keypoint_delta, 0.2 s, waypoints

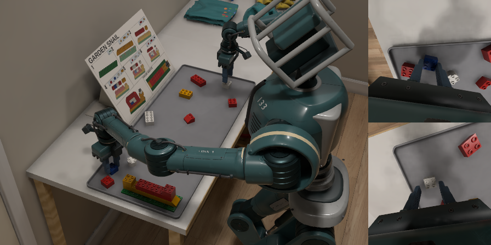R 173 1132 1607, 1 100 0, -44 0 -90, 46. L -250 1160 1122, -1 100 -1, 66 2 75, 31. Base. Camera 1188, 0 65 76, 100 1 0

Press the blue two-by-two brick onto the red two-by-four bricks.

R500500500 L500500500492500491508501510 B500500500
